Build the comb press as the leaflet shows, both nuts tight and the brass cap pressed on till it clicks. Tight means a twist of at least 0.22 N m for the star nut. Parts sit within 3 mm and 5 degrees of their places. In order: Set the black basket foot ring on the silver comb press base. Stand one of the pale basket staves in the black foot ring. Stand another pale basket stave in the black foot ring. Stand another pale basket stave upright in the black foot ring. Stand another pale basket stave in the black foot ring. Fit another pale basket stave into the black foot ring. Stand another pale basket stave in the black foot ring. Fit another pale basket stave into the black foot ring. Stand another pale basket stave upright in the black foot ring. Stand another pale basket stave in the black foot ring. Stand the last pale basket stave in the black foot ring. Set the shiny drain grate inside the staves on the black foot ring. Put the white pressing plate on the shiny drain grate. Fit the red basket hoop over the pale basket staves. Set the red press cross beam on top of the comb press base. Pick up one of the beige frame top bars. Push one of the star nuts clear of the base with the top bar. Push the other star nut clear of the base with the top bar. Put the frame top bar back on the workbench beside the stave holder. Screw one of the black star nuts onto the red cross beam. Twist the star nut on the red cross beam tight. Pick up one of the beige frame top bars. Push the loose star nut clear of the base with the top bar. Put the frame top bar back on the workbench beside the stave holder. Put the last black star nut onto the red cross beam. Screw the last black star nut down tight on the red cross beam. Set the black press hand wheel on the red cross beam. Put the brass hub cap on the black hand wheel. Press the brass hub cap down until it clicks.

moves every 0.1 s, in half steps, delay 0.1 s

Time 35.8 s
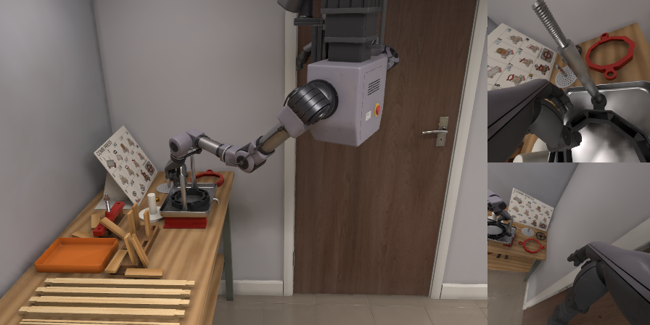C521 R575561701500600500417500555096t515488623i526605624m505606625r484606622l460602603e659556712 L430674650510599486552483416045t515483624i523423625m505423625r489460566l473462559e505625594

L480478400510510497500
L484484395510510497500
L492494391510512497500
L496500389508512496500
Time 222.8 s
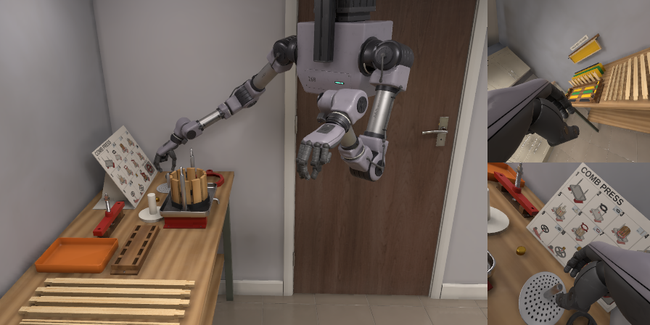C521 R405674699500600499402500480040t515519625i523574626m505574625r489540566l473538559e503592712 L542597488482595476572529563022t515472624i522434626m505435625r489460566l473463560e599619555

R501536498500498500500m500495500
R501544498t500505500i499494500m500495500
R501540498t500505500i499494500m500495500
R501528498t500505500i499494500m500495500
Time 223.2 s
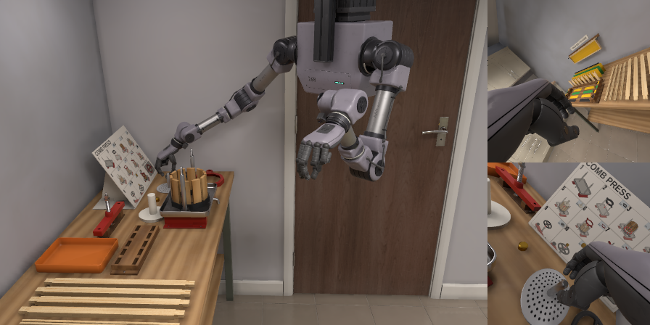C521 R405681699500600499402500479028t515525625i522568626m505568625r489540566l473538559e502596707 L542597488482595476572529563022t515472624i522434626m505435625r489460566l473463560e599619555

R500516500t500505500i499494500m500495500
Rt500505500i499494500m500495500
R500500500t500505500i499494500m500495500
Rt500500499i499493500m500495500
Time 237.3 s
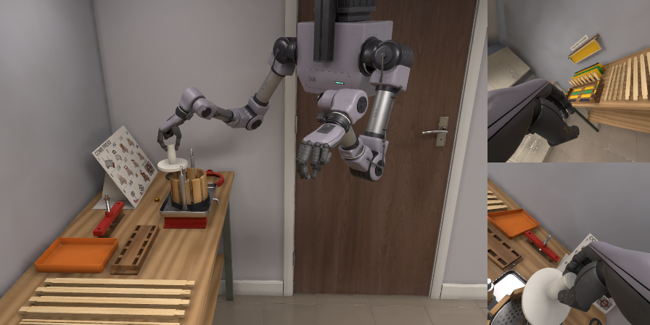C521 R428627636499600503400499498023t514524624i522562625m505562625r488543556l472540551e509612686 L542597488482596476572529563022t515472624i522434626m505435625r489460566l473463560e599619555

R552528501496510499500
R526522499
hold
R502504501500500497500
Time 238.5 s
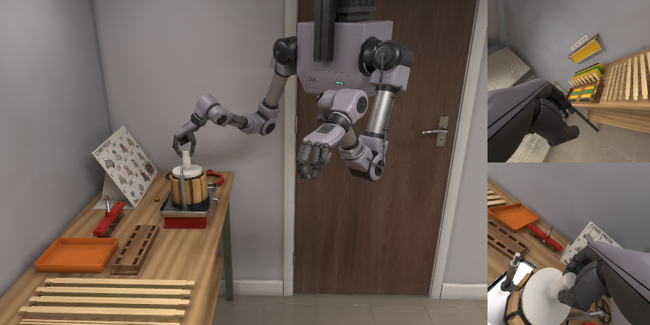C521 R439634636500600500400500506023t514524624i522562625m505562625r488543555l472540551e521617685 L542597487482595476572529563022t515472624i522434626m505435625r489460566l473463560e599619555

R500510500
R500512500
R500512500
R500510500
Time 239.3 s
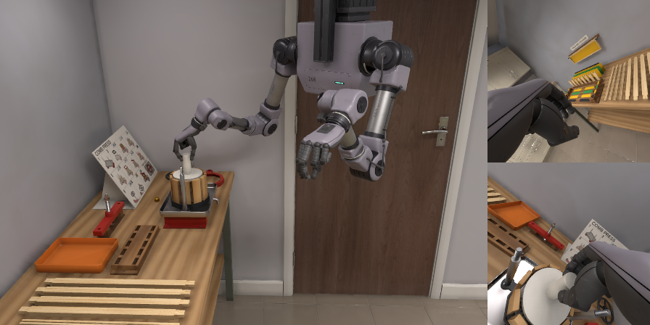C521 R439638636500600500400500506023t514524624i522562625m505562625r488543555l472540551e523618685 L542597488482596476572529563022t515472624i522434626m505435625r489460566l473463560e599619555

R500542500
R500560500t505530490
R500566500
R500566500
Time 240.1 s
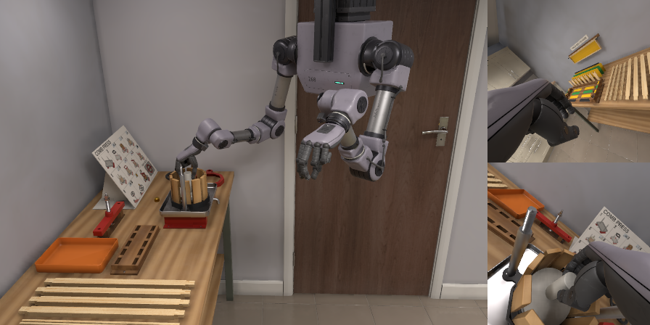C521 R439658636500600500400500506023t516524624i522562625m505562625r488543555l472540551e530620682 L542597488482595476572529563022t515472624i522434626m505435625r489460566l473463560e599619555

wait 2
Rt502523493i499489496m500489495
Rt500508499i500496499m500496499
Rt500499500i500501500m500501500
hold
Ri500501500m500501500
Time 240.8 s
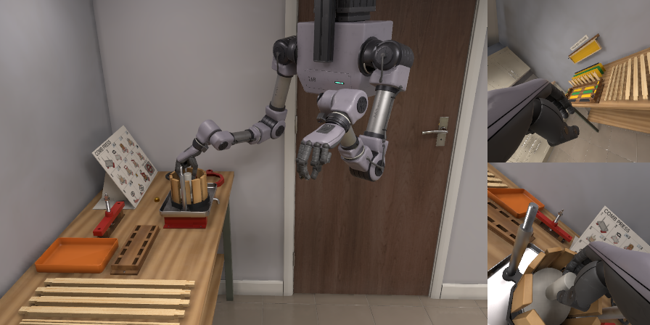C521 R439659636500600500400500506025t515523625i522563625m505562625r488543555l472540551e531620681 L542597488482595476572529563022t515472624i522434626m505435625r489460566l473463560e599619555

Rt500500499i500501500m500501500
R500500500t500498500i500503500m500503500
R500498500t500495500i501508500m500509500r500499503l500499502
R500490500t500493500i501510500m500511500r500499505l501498505
R499480502t500492500i501511500m500512500r500499506l501498506
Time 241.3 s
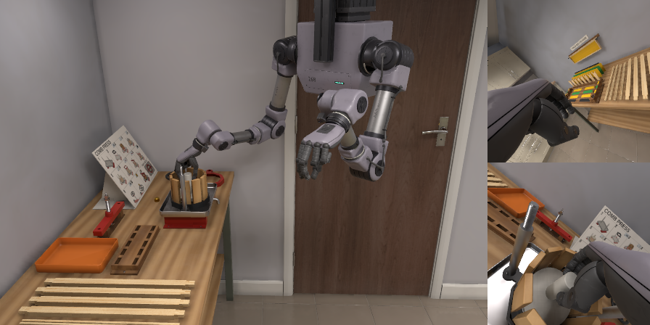C521 R439660636500600500400500506032t516520624i522568625m505567625r488543556l472540552e531620681 L542597488482595476572529563022t515472624i522434626m505435625r489460566l473463560e599619555

R496466505501498498500t500496500r500499506l500499505
R493454510502496497500t500499500r500499505l500500503
R484442525506488492500r500499504l500500502
R475436544511478488500
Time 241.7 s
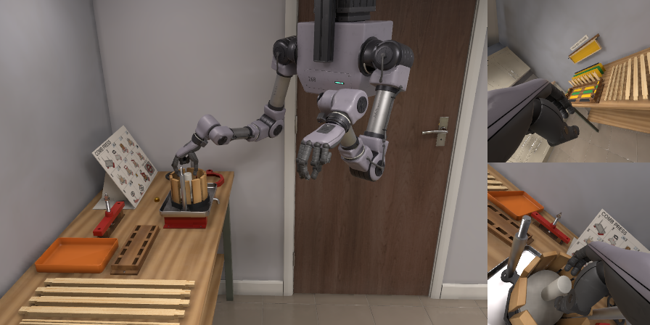C521 R439653637501600501400501505050t515514624i523578625m505579625r489541564l473538558e528619684 L542597487482595476572529563022t515472624i522434626m505435625r489460566l473463560e599619555

R467432557518470483500
R466436562521468478500
R465446566522468474500
R469462571522466474500
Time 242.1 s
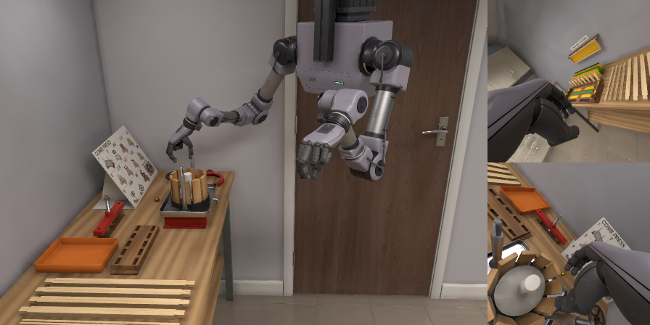C521 R434641647509599511401511489050t516514624i523578625m505579625r489540566l473538559e511605701 L542597488482596476572529562022t515472624i522434626m505435625r489460566l473463560e599619555

R475496574518466473500
R480530573512468474500
R489562567506472479500
R496578562501474486500
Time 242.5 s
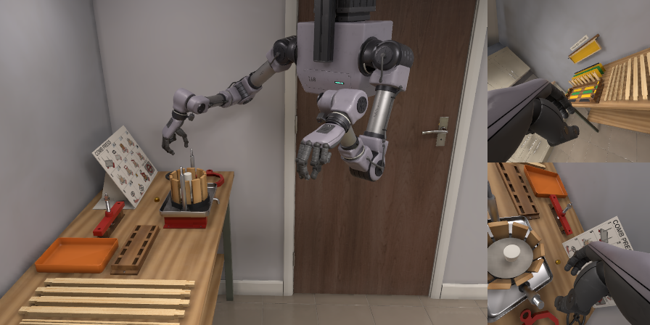C521 R428638665524592531412534466050t516514624i523578625m505579625r489540566l473538559e499587714 L542597488482596476572529563022t515472624i522434626m505435625r489460566l473463560e599619555

R503590560496474489500
R508590556492474494500
R513590552491474498500
R520590553489472502500
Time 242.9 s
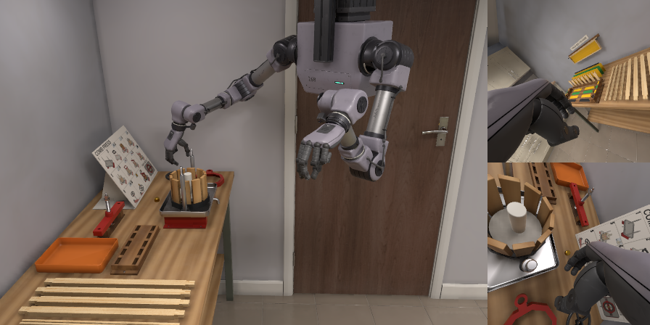C521 R428655677526591534424540450050t516514624i523578625m505579625r489540566l473538559e501586717 L542597488482596476572529563022t515472624i522434626m505435625r489460566l473463560e599619555

R525588554485472504500
R529584557484474505500
R532578557482480504500
R535574557484484501500
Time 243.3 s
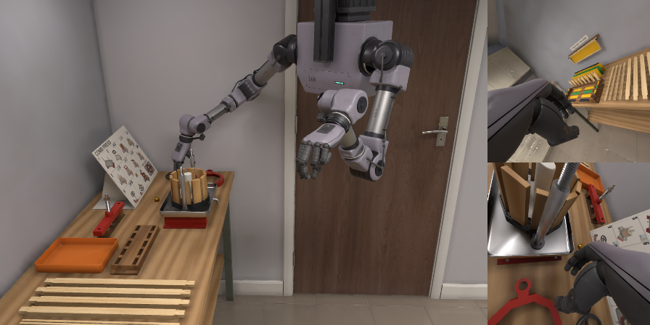C521 R433674688518594529435534432050t516514624i523579625m505579625r489540566l473538559e507586721 L542597488482596476572529563022t515472624i522434626m505435625r489460566l473463560e599619555

R530554543488490499500
R520532523491496498500
R510518513
hold
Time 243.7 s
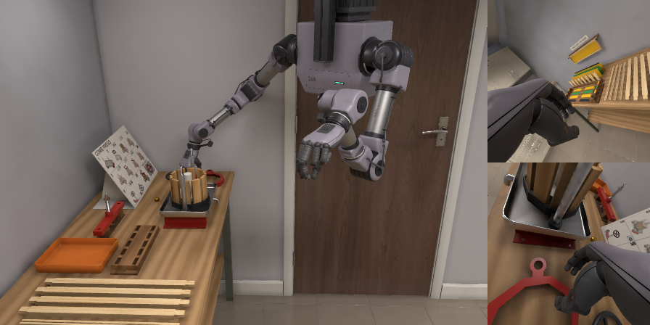C521 R439686697516596521441527424050t516514624i523579625m505579625r489540566l473538559e510587722 L542597488482595476572529563022t515472624i522434626m505435625r489460566l473463560e599619555

hold
hold
R500502500t499502500i500498500m500498500
R500508500t499505500i500495500m500495500
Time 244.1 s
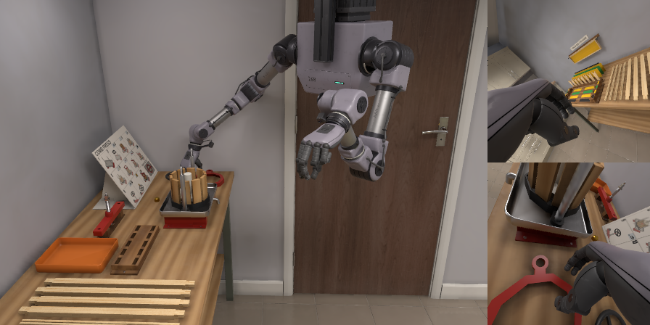C521 R440687698516596521441526424050t515514624i523578625m505579625r489540566l473538559e510588721 L542597488482595476572529563022t515472624i522434626m505435625r489460566l473463560e599619555

R500514500t500505500m500495500
R498516499t500505500i500495500m500495500
R498518499t500504500i500495500m500495500
R500518500t500504500i500495500m500495500
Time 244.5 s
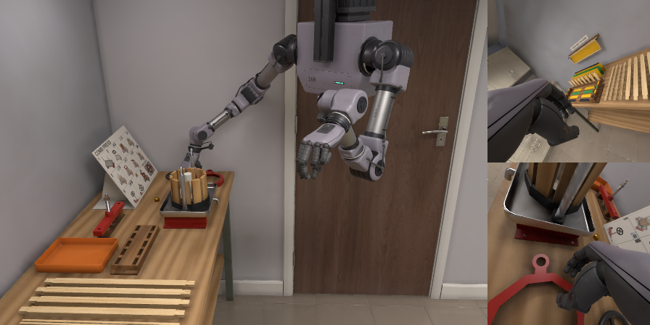C521 R440689698516596521441527424040t515519624i523573625m505574625r489540566l473538559e510590719 L542597488482595476572529563022t515472624i522434626m505435625r489460566l473463560e599619555

R500518500t500504500i500495500m500495500
R500518500t500504500i500495500m500495500
R498514499t500504500i500495500m500495500
R500510497500498500500t500504500i500495500m500495500
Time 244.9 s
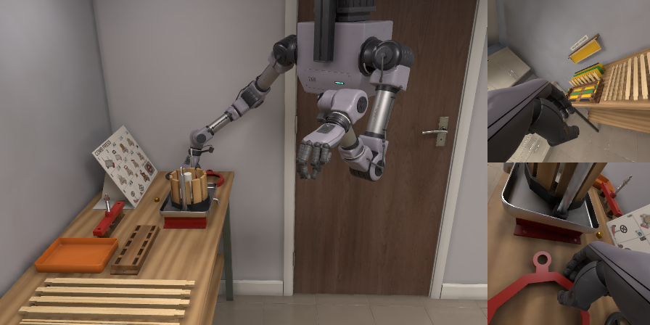C521 R439693698516596521441527424027t515524624i522566625m505567625r489540566l473538559e510594716 L542597488482595476572529563022t515472624i522434626m505435625r489460566l473463560e599619555

R501506498t500504500i500495500m500495500
Rt500505500i500495500m500495500
Rt500505500i499495500m500495500
Rt500505500i499494500m500495500
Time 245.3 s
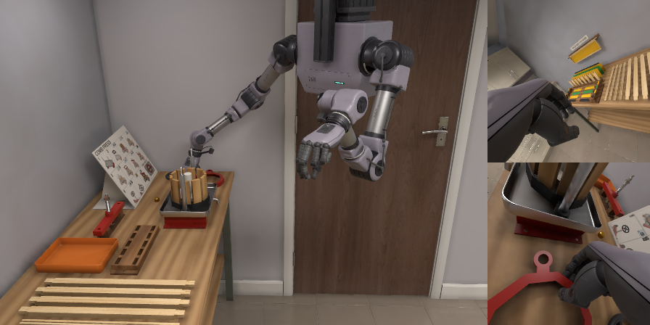C521 R440695697516596521441526424016t515529624i522560626m505561625r489540566l473538559e510595715 L542597488482595476572529563022t515472624i522434626m505435625r489460566l473463560e599619555

Rt500501500i500498500m500499500
Rt501511496i500494497m500495497r500500499l500500499
Rt502523491i499489495m500490494r500500497l500500497
Rt504531486i499485493m500486492
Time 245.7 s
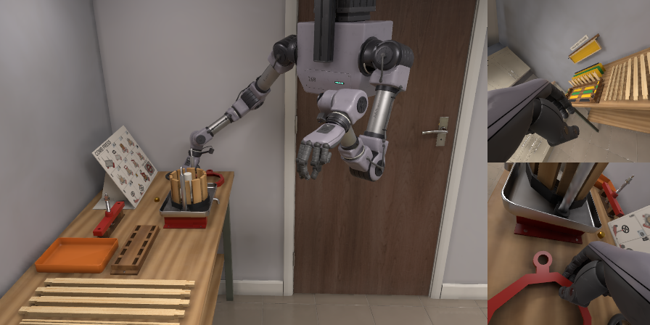C521 R440695697516596521441527424012t515531624i521559625m505559625r489540565l473538559e510595715 L542597488482595476572529563022t515472624i522434626m505435625r489460566l473463560e599619555

Rt504529488i499485494r500500497
Ri499484494r500500497l500500498
Rt504529488i499485494l500500498
R499496502m500487494r500500497l500500498
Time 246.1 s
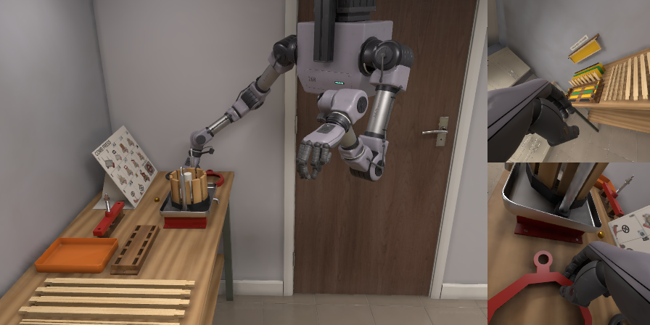C521 R440695697516597521441526423010t515532624i521558625m505558624r489540561l473538555e510595715 L542597488482595476572529563022t515472624i522434626m505435625r489460566l473463560e599619555

R498488503l500501498
R496474502r500501497l500501498
R492452494503500500500
R486434485504498498500r500501498l500501498
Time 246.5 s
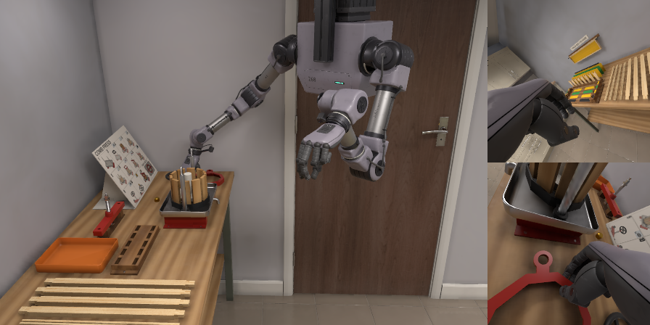C521 R439691698516597521441526424011t515532624i521558625m505558625r488541558l473539553e510593717 L542597488482596476572529563022t515472624i522434626m505435625r489460566l473463560e599619555

R472416471505494494500
R460408460507494490500
R450404457510498490500r500501499l500501499
R447402457511500488500
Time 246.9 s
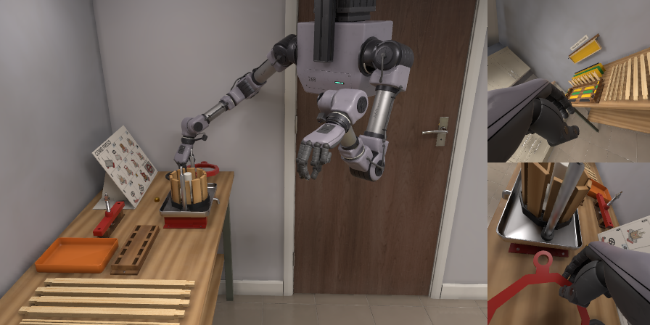C521 R434677692518595524444530423012t515531624i521557625m505558625r488542557l472540551e505584722 L542597488482596476572529563022t515472624i522434626m505435625r489460566l473463560e599619555

R449400459511502486500
R454400458509504484500
R464400455508504486500
R471400448507502488500
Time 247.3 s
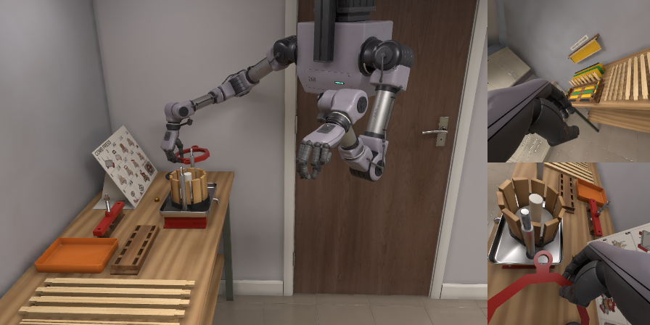C521 R423653682528591530446541426012t515531624i521557625m505558625r488543556l472540551e496580717 L542597488483595476572529563022t515472624i522434626m505435625r489460566l473463560e599619555

R483404442507498488500
R493410432506496489500t504531486
R504424418506496495500
R511440406508498499500
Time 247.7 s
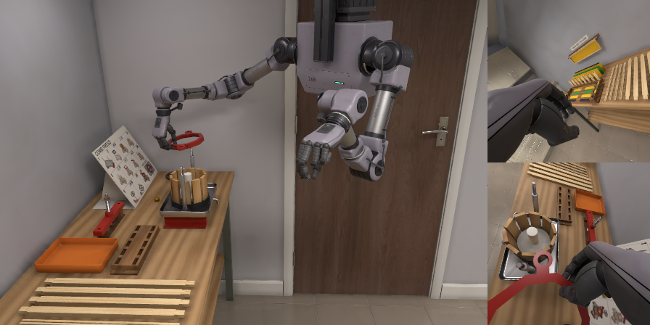C521 R420634670533588533450546427011t515531624i521557625m505558625r488543556l472540551e489581709 L542597488483595476572529563022t515472624i522434626m505435625r489460566l473463560e599619555

R520460394506500502500
R522474388504502508500
R524488388502506511500
R525498391497508510500
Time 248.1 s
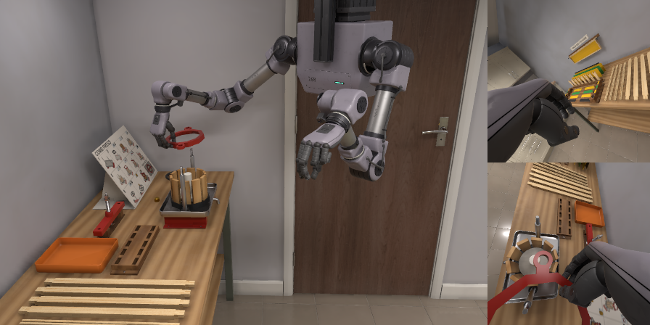C521 R424627648529589536447546428011t515531624i521557625m505558625r488543556l472540551e487592692 L542597488483595476572529563022t515472624i522434626m505435625r489460566l473463560e599619555

R522512394492508511500
R517520405490504510500
R511522426490502507500
R503518452494500505500
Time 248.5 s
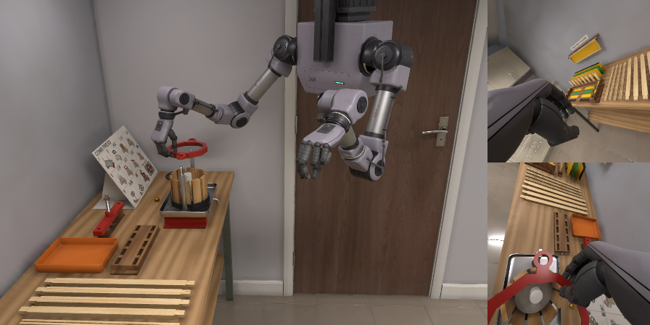C521 R428630626523593528441537428012t515531624i521557625m505558625r488543556l472540551e492604673 L542597487483595476572529563022t515472624i522434626m505435625r489460566l473463560e599619555

R501512478496500502500
hold
hold
hold
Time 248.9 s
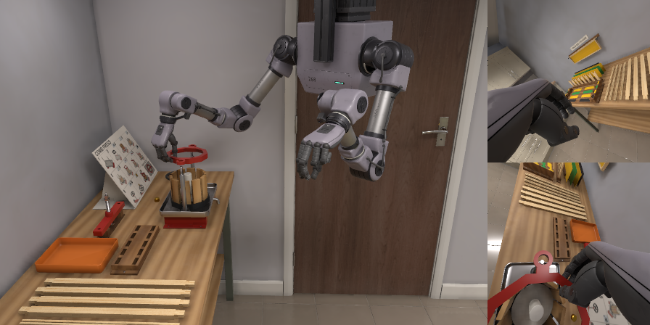C521 R428632622521594525440533427011t515531624i521557625m505558625r488543556l472540551e495607668 L542597488482596476572529563022t515472624i522434626m505435625r489460566l473463560e599619555

R497508498506498495500
R495522496510496493500
R496536495508496493500
R498546499
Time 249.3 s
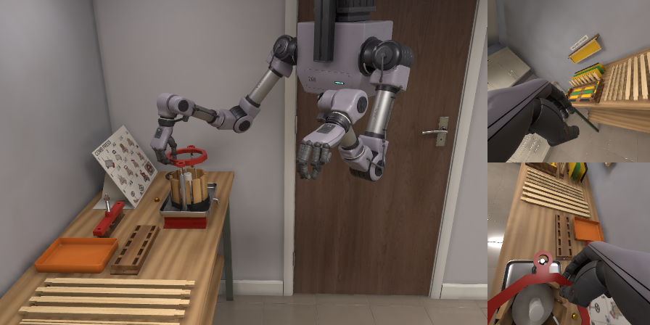C521 R428635621523593529442537427011t515531624i521557625m505558625r488543556l472540551e495607665 L542597487482595476572529563022t515472624i522434626m505435625r489460566l473463560e599619555

R500540503503498500500
R500522500
R498508499
hold
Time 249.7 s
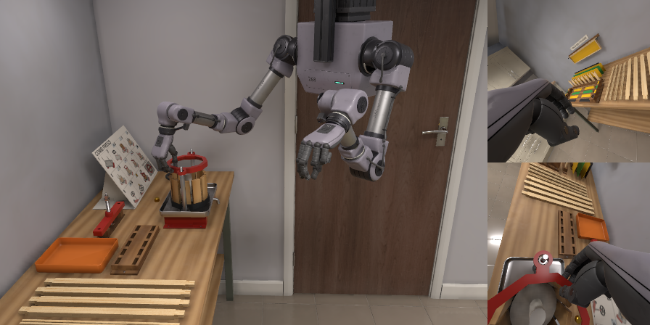C521 R428643621523593530443538427012t515531624i521557625m505558625r488543556l472540551e497609664 L542597488482596476572529563022t515472624i522434626m505435625r489460566l473463560e599619555

hold
hold
hold
R500500500
R500502500503500500500m500488494
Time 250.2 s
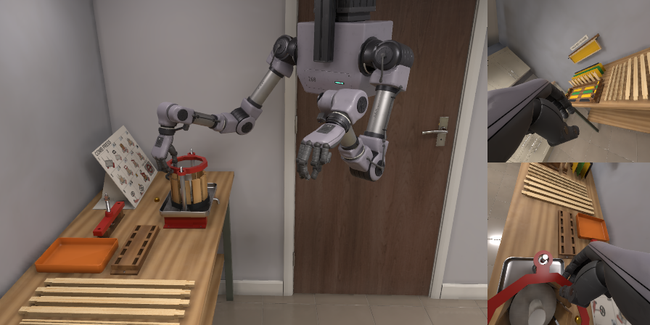C521 R428643621523593530443537427012t515531624i521557625m505558625r488543556l472540551e497609664 L542597488482596476572529563022t515472624i522434626m505435625r489460566l473463560e599619555

R500506500
R500508500
R499510502
R499510502
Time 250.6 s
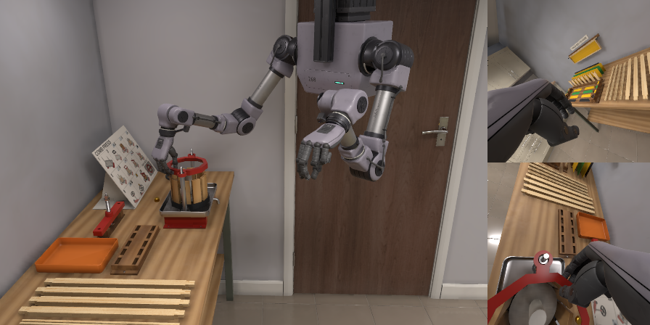C521 R428645621523593530443538427012t515531624i521557625m505558625r488543556l472540551e498609663 L542597488482596476572529563022t515472624i522434626m505435625r489460566l473463560e599619555

R500510500
R500510500
R500510500
R500508500
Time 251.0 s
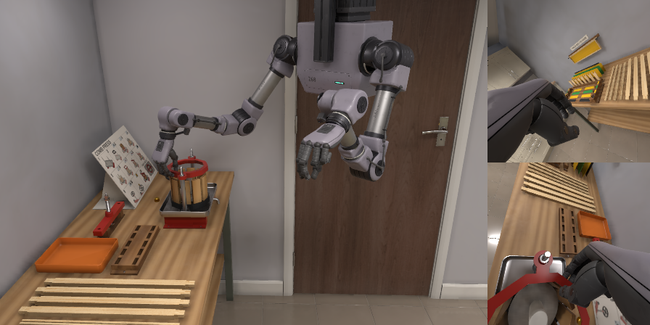C521 R428647621523593530443538427012t515531624i521557625m505558625r488543556l472540551e498610663 L542597488482596476572529563022t515472624i522434626m505435625r489460566l473463560e599619555

R500508500
R498508499
R497510500
R499510502
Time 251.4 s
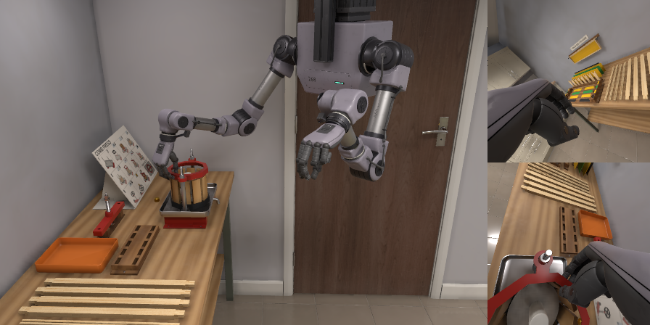C521 R428650621523593530443538427012t515531624i521557625m505558625r488543556l472540551e499610663 L542597488482596476572529563022t515472624i522434626m505435625r489460566l473463560e599619555

R500510500
R500508500
R498508499
R500508500
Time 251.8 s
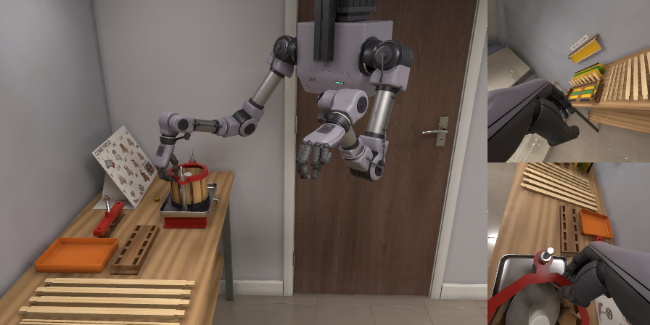C521 R428652621523593530443538427012t515531624i521557625m505558625r488543556l472540551e499610663 L542597488482595476572529563022t515472624i522434626m505435625r489460566l473463560e599619555

R500510500
R500510500
R498508499t505532486i499486495m500488495
R498508499
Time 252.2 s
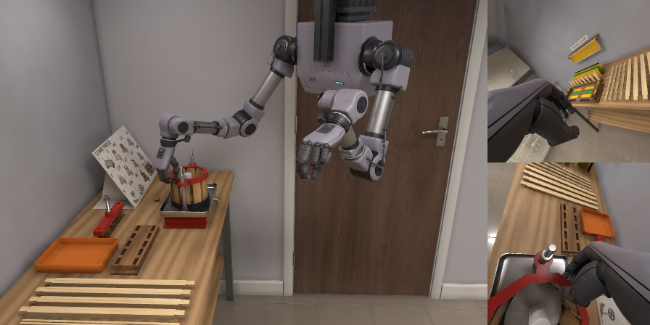C521 R428655621523593530443538427012t515531624i521557625m505558625r488543556l472540551e500611662 L542597488482596476572529563022t515472624i522434626m505435625r489460566l473463560e599619555

R500508500
R500506500
R500498500
hold
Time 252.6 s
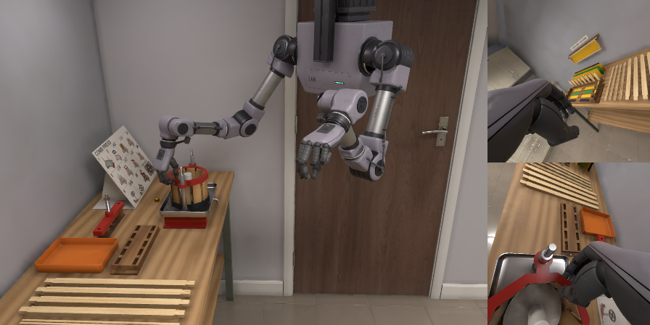C521 R428656621522593530443538427011t515531624i521557625m505558625r488543556l472540551e500611662 L542597488482595476572529563022t515472624i522434626m505435625r489460566l473463560e599619555

hold
hold
hold
hold
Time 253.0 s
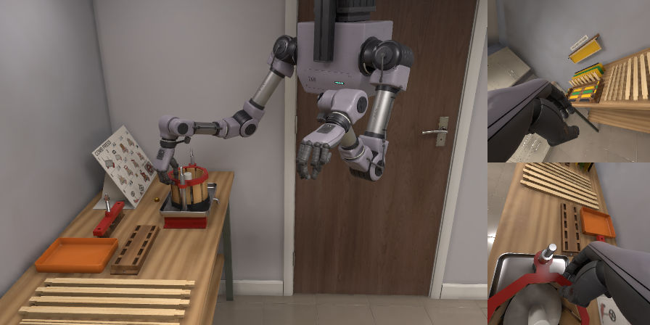C521 R428656621523593530443538427012t515531624i521558625m505558625r488543556l472540551e500611662 L542597488482596476572529563022t515472624i522434626m505435625r489460566l473463560e599619555

R502498501500500500500t502519494i499492497m500493497
Rt500502500i500499500m500499500
Rt500499500i500501500m500501500
R498498499
Rt500500499i500501500m500501500
